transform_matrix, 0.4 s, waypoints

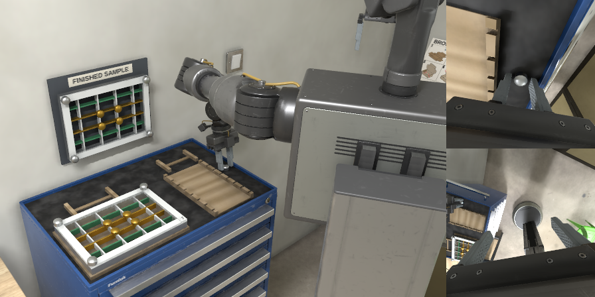R 489 12 497, 0 0 -100, 0 -100 0, 110. L 545 448 12, -12 -17 -98, 83 -55 -1, 34. Base. Camera -797 114 850, 85 22 -49, 26 -96 3
right matrix: 1.000 -0.002 0.000 0.489 -0.002 -1.000 0.001 0.012 0.000 -0.001 -1.000 0.497; gripper: 0.110
left matrix: 0.540 0.833 -0.120 0.545 0.816 -0.553 -0.169 0.448 -0.207 -0.006 -0.978 0.012; gripper: 0.034
base: 0.000 0.000 0.000

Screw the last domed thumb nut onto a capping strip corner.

right matrix: 1.000 -0.002 0.000 0.489 -0.002 -1.000 0.002 0.012 0.000 -0.002 -1.000 0.497
left matrix: 0.540 0.834 -0.119 0.545 0.816 -0.552 -0.169 0.448 -0.206 -0.006 -0.979 0.010; gripper: 0.000
base: 0.000 0.000 0.001
